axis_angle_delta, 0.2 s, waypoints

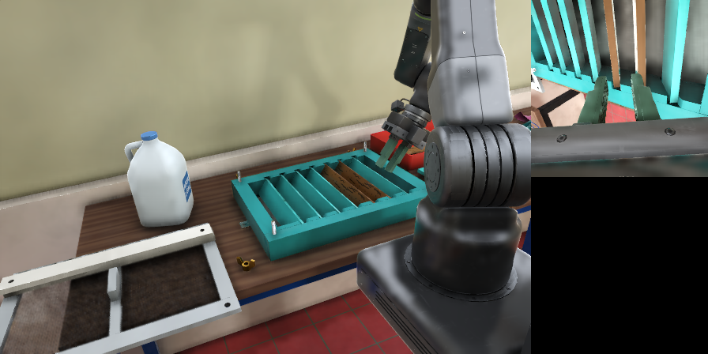R 402 -101 118, 0 58 -82, 0 -82 -58, 25. Base. Camera -301 420 533, 86 -25 -45, -33 -94 -9

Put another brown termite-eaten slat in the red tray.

position: 0.1 -1.4 -2.3; rotation: -0.90 0.24 0.35 0.2
base: 0.0 0.0 0.0
